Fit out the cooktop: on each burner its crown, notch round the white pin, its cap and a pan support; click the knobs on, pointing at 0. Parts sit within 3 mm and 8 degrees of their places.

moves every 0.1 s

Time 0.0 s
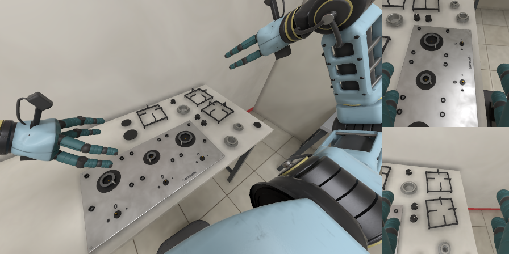C548 R544532365472556578584475548112t519434631i519566631m481566631r481434631e605559301 L442564300562565544561495421112t519566631i519434631m481434631r481566631e383576222

R500499498 L500500499
R500497498 L500497499
R500491499e500492500 L500492499e500492500
R500484499e500484500 L500484498e500484500
R500475499e500475500 L500475498e500477500
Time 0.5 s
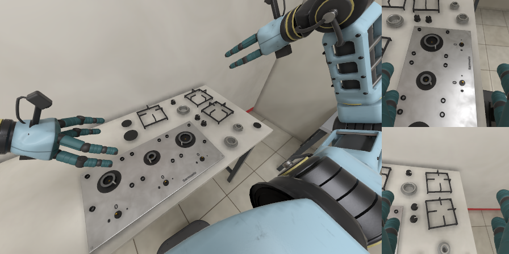C548 R544532365472556578584475548112t519434631i519566631m481566631r481434631e605558301 L442563300562565544561494421112t519566631i519434631m481434631r481566631e383576222

R500469498e501469500 L500469498e500472503
R500467498e501467500 L500467498e500471503
R500470498e500470500 L500470499e500472502
R500471498e500472500 L500472499e500473501
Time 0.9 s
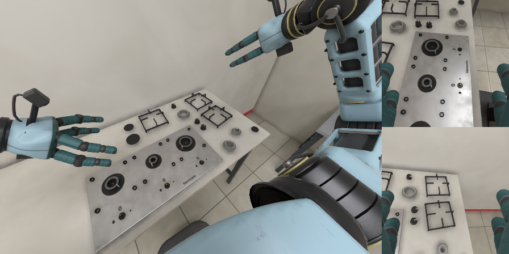C548 R544530365472556578584475548112t519434631i519566631m481566631r481434631e605556301 L442562300562565544561494421112t519566631i519434631m481434631r481566631e383574223

R500473498e500473500 L500473499e500474500
R500473498e500473500 L500473498e500474500
R499474498e500474500 L500474498e500474500
R500474498e500474500 L500475498e500475500
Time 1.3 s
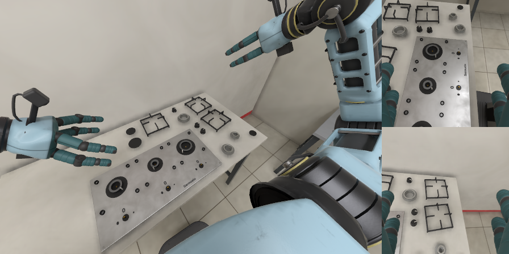C548 R544530365472556578584475548112t519434631i519566631m481566631r481434631e605557301 L442562299562565544561494421112t519566631i519434631m481434631r481566631e383575223

R500475499e500475500 L500476499e500476500
R500478499e500479500 L500479499e500478498
R500484499e499485500 L500485499e501482497
hold
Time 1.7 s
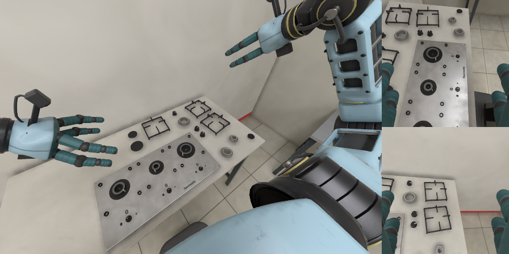C548 R544531365472556578584475548112t519434631i519566631m481566631r481434631e605558301 L442563300562565544561494421112t519566631i519434631m481434631r481566631e383576222

hold
L499499498
hold
hold
hold
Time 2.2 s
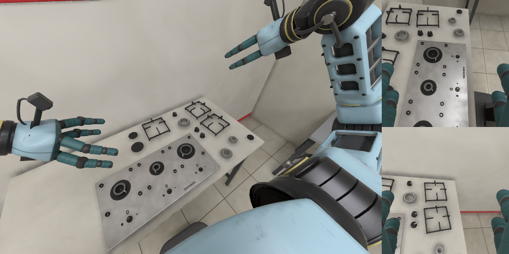C548 R544532365472556578584475548112t519434631i519566631m481566631r481434631e605559301 L442564299562565544561494421112t519566631i519434631m481434631r481566631e383576222

R502509499499499500500t500511500i500490500m500490500r500510500 L495505499500496501500
R504521500497498500500t500512500i500488500m500488500r500512500 L490511500499492502500
R507539503495496500500t500511500i500489500m500489500r500511500 L481521502498486503500
R510553504493494500500t500510499i500490499m500490499r500510499 L475528503497481503500
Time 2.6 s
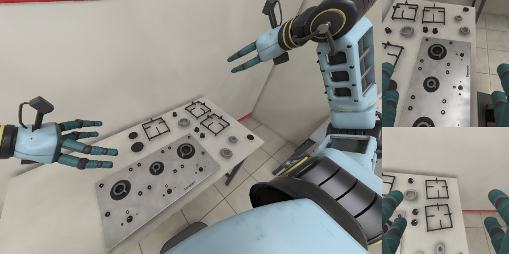C548 R545538365470558576583476551093t519446631i519555632m481555632r481445632e604565301 L439567300557567548568495426112t519566631i519434631m481434631r481566631e382576218

R513565506491493499500t500511500i500489500m500489500r500511500 L468536503496476504500
R514571506490492499500t500511500i500489500m500489500r500511500 L463541502496473505500
R514574507489492499500t500512500i500489500m500489500r500511500 L460545499495471506500
R514575507489492499500t500510500i500489500m500489500r500511500 L459547497495470505500
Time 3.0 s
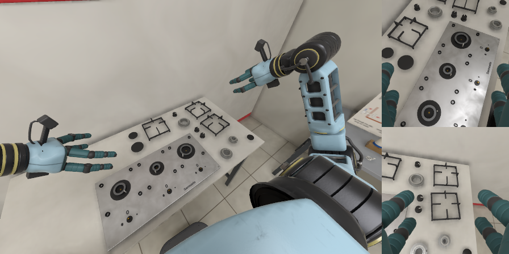C548 R549559368465565567578481559071t519457631i519545631m481545631r481455631e600584293 L429579302541571557584495446112t519566631i519434631m481434631r481566631e381576206

R515576507489493499500t500505500i500496500m500496500r500504500 L460548494494470504500
R515576507489493498500t500503500i500496500m500496500r500504500 L461548492494470504500
R515576507490493497500t500502500i500497500m500497500r500503500 L462548490493470503500
R514576507490493497500t500509498i500487498m500487498r500513498 L462549488493470503500
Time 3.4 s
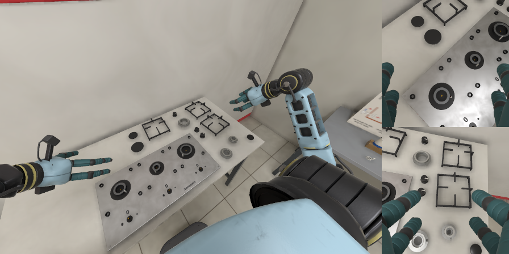C547 R554589371459574553571489569056t519465631i519537631m481537631r481463631e597594284 L413598300513577562599497483112t519566631i519434631m481434631r481566631e381575196

R514576507491493496500t500503499i500496499m500496499r500504499 L464550485493470502500
R514576507491493496500t500499500i500499500m500499500r500501500 L465550483493471502500
R514575507491493495500i500503501m500503501r500496501e497504498 L468550481493471501500
R514574507491493495500t500497501e496504504 L470549480493472500500
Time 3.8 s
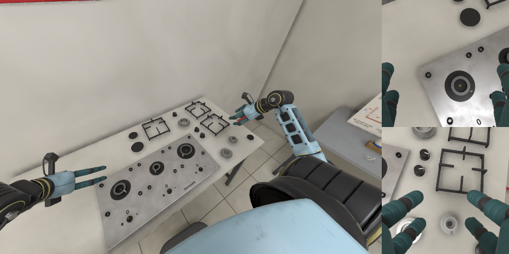C547 R558612373458580542565494576048t519468631i519532631m481532631r481468631e597596280 L402613296494582557599498513112t519566631i519434631m481434631r481566631e383576191

R513569507492494496500e495503508 L474545481494475500500
R511562506493495496500i500501500m500501500e495502511 L478539483494478499500
R509548505495496497500e495501511 L484530486496483500500
R507534503496497497500e495501509 L489521489497488500500
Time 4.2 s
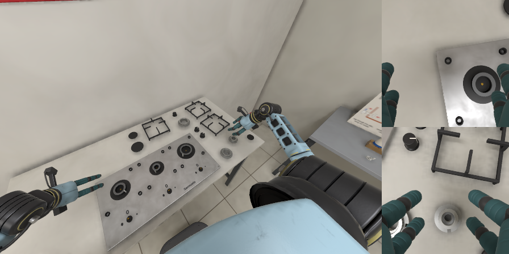C548 R563638376459586530559499581052t519466631i519534631m481534631r481466631e595597283 L392629289479586546590499543112t519566631i519434631m481434631r481566631e384579190

R504518501 L494512493498493500500
L497505496499497500500
R500501499
hold
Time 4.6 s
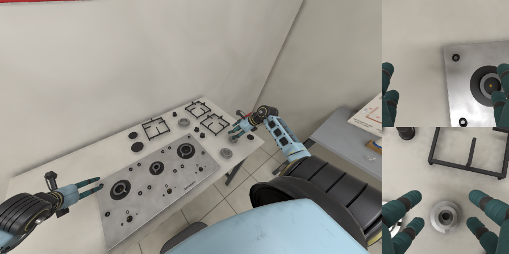C547 R564643376460587528558500582052t519466631i519534631m481534631r481466631e594597285 L390632288476587544587500549112t519566631i519434631m481434631r481566631e385580190

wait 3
R500498499
L500499498
hold
hold
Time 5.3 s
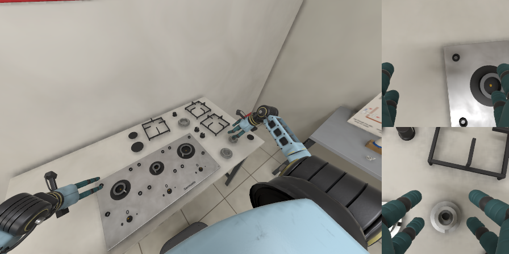C548 R564642376460587528558500582052t519466631i519534631m481534631r481466631e594597285 L390632288476587544587500549112t519566631i519434631m481434631r481566631e385580189

hold
R500510499
R500520499
R500528499
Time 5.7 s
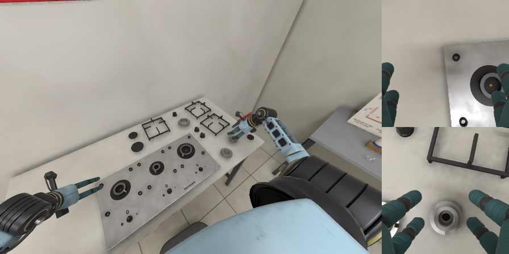C547 R564647376460587528558500582052t519466631i519534631m481534631r481466631e594598285 L390632288476587544587500549112t519566631i519434631m481434631r481566631e385580189

R500529499
R500526499
R500521498
R500512499
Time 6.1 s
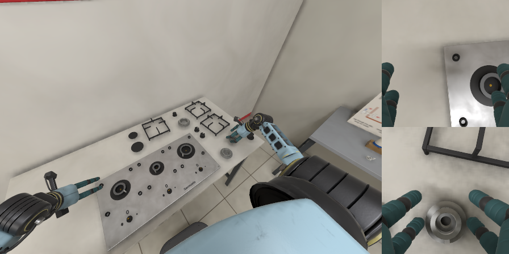C548 R564655376460587528557500582052t519466631i519534631m481534631r481466631e592599285 L390632288476587544587500549112t519566631i519434631m481434631r481566631e385580189

hold
hold
hold
R501500499t500506500i500494500m500494500r500506500
R501500500t500512500i500488500m500488500r500512500
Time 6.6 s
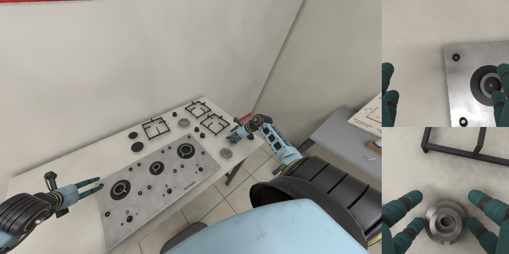C548 R564656376460587528558500582047t519469631i519532631m481532631r481468632e591600285 L390632288476587544587500549112t519566631i519434631m481434631r481566631e385580189

Rt500512500i500488500m500488500r500512500
R500499499500499500500t500513500i500487500m500487500r500513500
Rt500501499i500498499m500497499r500504499
Rt500501498i500496498m500492497r500509497
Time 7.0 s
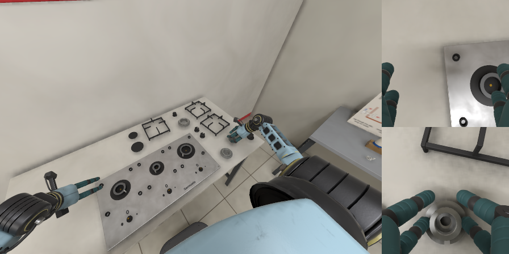C547 R564656376460588528557500582025t519480631i519521631m481527632r481474632e591600285 L390632288476587544587500549112t519566631i519434631m481434631r481566631e385580189

Rt500503497i500492496m500486495r500514495
Rt500507498i500489496m500483495r500517494
Rt500505499m500483495
hold
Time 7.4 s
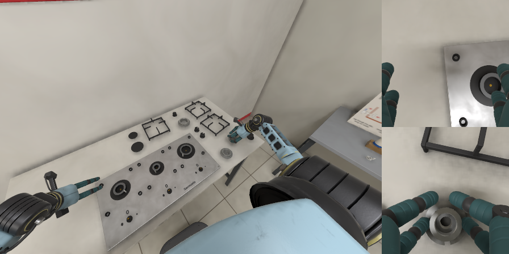C548 R564656376460587528557500582010t519485629i519511627m481527631r481474632e591600285 L390632288476587544587500549112t519566631i519434631m481434631r481566631e385580189

hold
R500498499
R500490499i500500501
R498481498500501500500i500501500e502499497
R484474492500505500500
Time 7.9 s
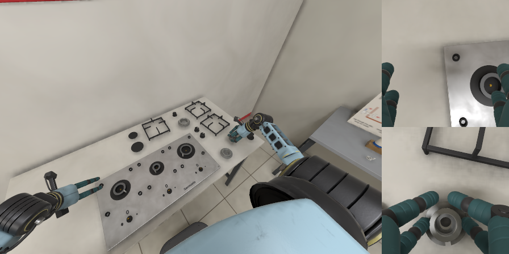C548 R564654376460587528557500582009t519485628i519510627m481526631r481475631e592599285 L390632288476587544587500549112t519566631i519434631m481434631r481566631e385580189

R466473484500509500500
R447477476500514500500e495511480
R435481471500516500500e488516480
R427485468500518501500i500499500e480520483
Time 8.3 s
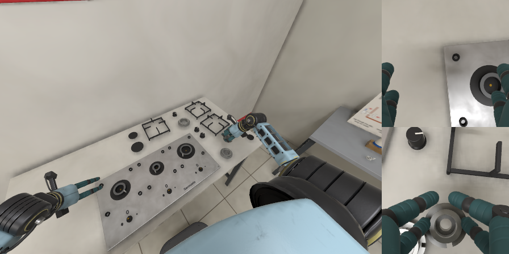C547 R549646370465588533568499573010t519485628i519511627m481526631r481475631e591602279 L390632288476587544587500549112t519566631i519434631m481434631r481566631e385580189

R424487467500519501500e474522488
R423490467500520501500e467524492
R423491467500520501500e466520500
R423492467500520501500e472512514
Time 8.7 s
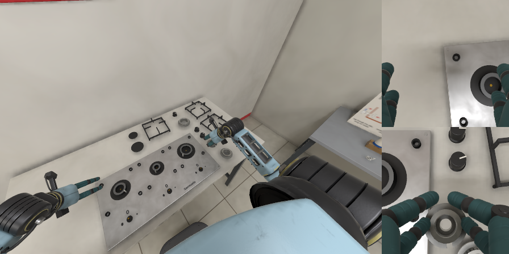C547 R523643359474588540583500556009t519485628i519510627m481526631r481475631e581610276 L390632288476587544587500549112t519566631i519434631m481434631r481566631e385580190

R421492467501520501500e486495541
R421494467500520502500e492477571
R425498467500520501500e481466587
R430502467499520501500e459468581
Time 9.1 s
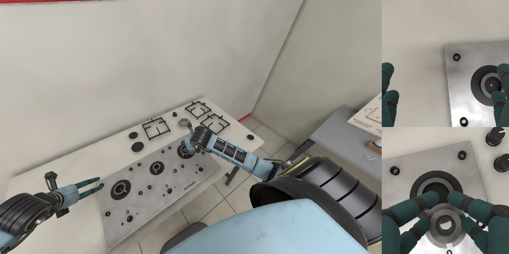C547 R495641348483587546594500535009t519485628i519510627m481526631r481475631e575606295 L390632288476587544587500549112t519566631i519434631m481434631r481566631e385580190

R431504468499520500500e437477562
R429504468499520500500e421486540
R427504468499519500500e412490521
R430506469500518501500e414490508
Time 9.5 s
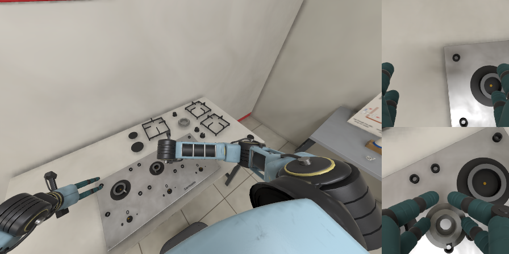C548 R471643337495587548599499511009t519485628i519510627m481526631r481475631e550600311 L390632288476587544587500549112t519566631i519434631m481434631r481566631e385580189

R438510473500515501500e423487501
R457515481500511501500e445486499
R475518489499506501500e467489499
R491514495e486493500
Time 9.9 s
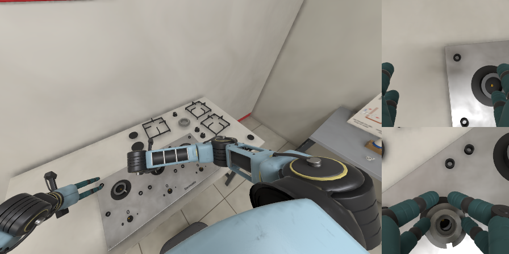C547 R455647330503587549600499496009t519485628i519510627m481526631r481475631e529596312 L391632288476587544587500549112t519566631i519434631m481434631r481566631e386580189

hold
hold
hold
hold
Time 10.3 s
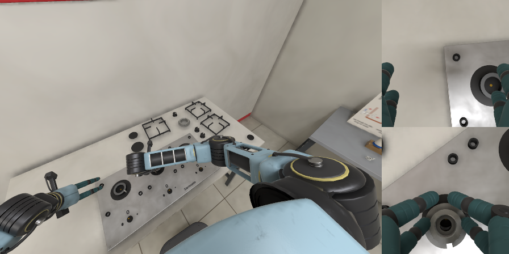C548 R453649330503587549600500495009t519485628i519510627m481526631r481475631e528595312 L391632288476587544587500549112t519566631i519434631m481434631r481566631e385580189

hold
hold
R502500500
hold
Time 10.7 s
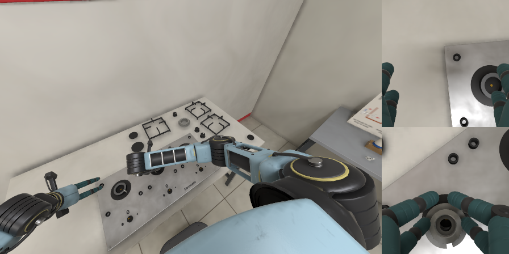C547 R453649330502587548600500495009t519485628i519510627m481526631r481475631e528595312 L391632288476587544587500549112t519566631i519434631m481434631r481566631e386580189

hold
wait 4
R502499500501501500500
R502499500501502500500e497497502
R502500499502502500500e496495504
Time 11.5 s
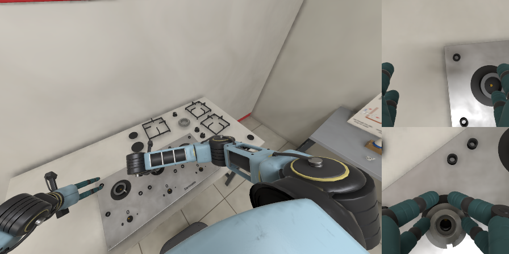C547 R454649330503587549600500494009t519485628i519510627m481526631r481474631e528595312 L391632288476587544587500549112t519566631i519434631m481434631r481566631e386580189

R502500499502503500500e495494504
R502500499502503500500e495494503
R502500500502503500500e494494503
R502500500502503500500e494494503
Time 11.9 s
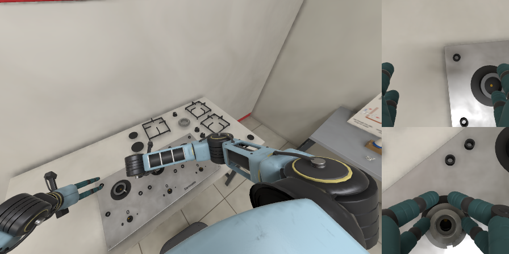C547 R454650330505586551600500491009t519485628i519510627m481526631r481474631e527593313 L391632288476587544587500549112t519566631i519434631m481434631r481566631e386580189

R502500500502503500500e494494502
R501499500502503500500e494494502
R502500499502503499500e493494502
R501500499502503499500
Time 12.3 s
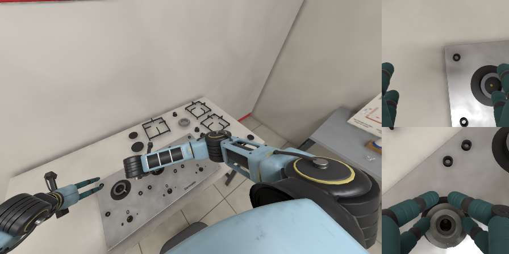C547 R454650330507584553599500487009t519485628i519510627m481526631r481474631e525591314 L391632288476587544587500549112t519566631i519434631m481434631r481566631e386579189

R502500500502503500500e493494502
R502501499502502500500e494493502
R502502500e495493502
R501504500501501500500e495494501
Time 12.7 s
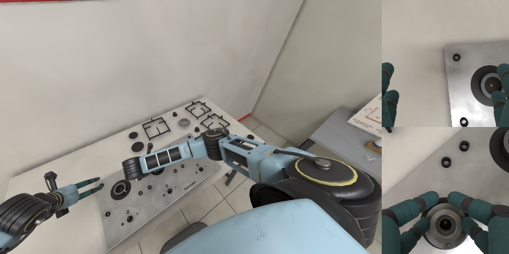C547 R454650330509583555599499485009t519485628i519510627m481526631r481474631e523589315 L391632288476587544587500549112t519566631i519434631m481434631r481566631e386580189

R501505499e495495501
R501506499e496496501
R501506499e497495502
R502505499
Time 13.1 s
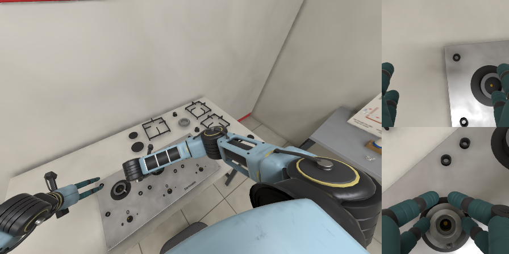C548 R454653330509583555599500484009t519485628i519510627m481526631r481474631e522587315 L391632288476587544587500549112t519566631i519434631m481434631r481566631e386580189

hold
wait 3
R501500499t500498500i500503501m500486496r500514496
R501499499t500489502i500513503m500496499r500504499e497495502
Rt500478503i500526504m500510500r500490500
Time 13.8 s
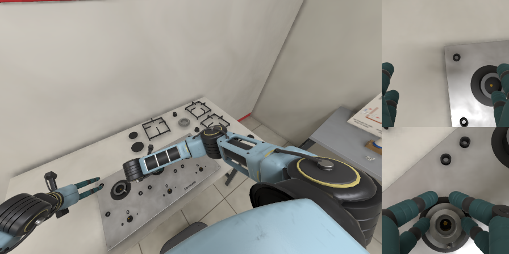C548 R454653330509583555599500484015t519482629i519513628m481526631r481474631e521587315 L391632288476587544587500549112t519566631i519434631m481434631r481566631e386580189

R501497500t500476502i500529503m500516500r500484500
R502488500m500517500r500483500e500490506
R504478501m500510500r500490500e500481511
R515471505t500497500e509475519
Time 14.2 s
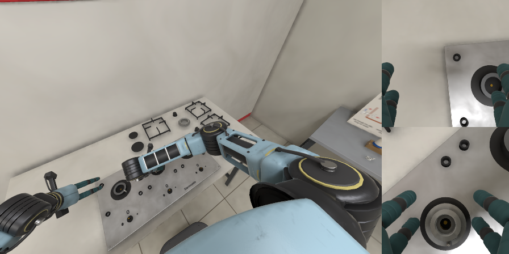C547 R454650330509583555599500484065t519459631i519540631m481542631r481459631e521583318 L391632288476587544587500548112t519566631i519434631m481434631r481566631e386580189

R530470510500501500500e524476523
R550475518
R565482524499502500500
R575487528
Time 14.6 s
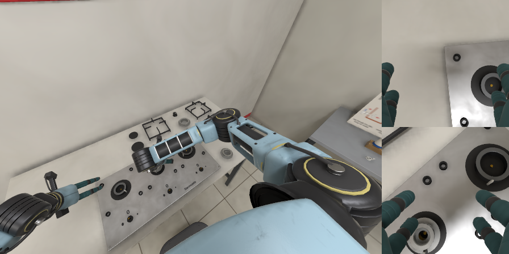C547 R468641335509583555599501484068t519458631i519542631m481542631r481458631e534576326 L391632288476587544587500548112t519566631i519434631m481434631r481566631e386580189

R579490529498503500500
R581492529
R581494528499503499500
R581495528499502499500
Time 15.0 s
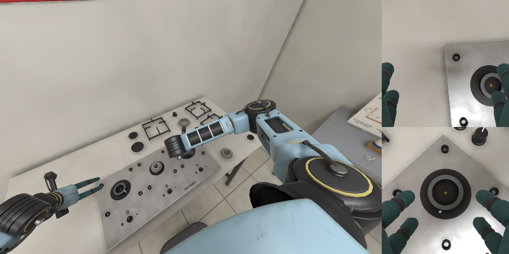C548 R494638345509584553598501482068t519458631i519542631m481542631r481458631e561570328 L390632287476587544587500548112t519566631i519434631m481434631r481566631e385579189

R581496529499502499500
R581498529498502500500
R581499529
R580500529499502500500
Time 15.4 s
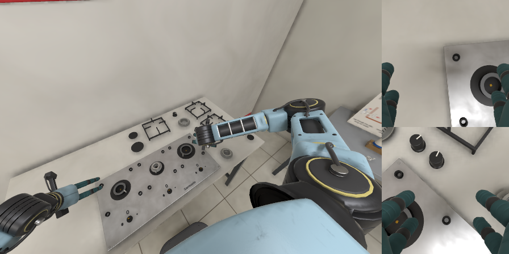C548 R518637354510585552598501480068t519458631i519542631m481542631r481458631e587562319 L390632288476587544587500548112t519566631i519434631m481434631r481566631e385580189

R580500528499502500500
R580501528499503500500
R580502528
R580504528499502499500
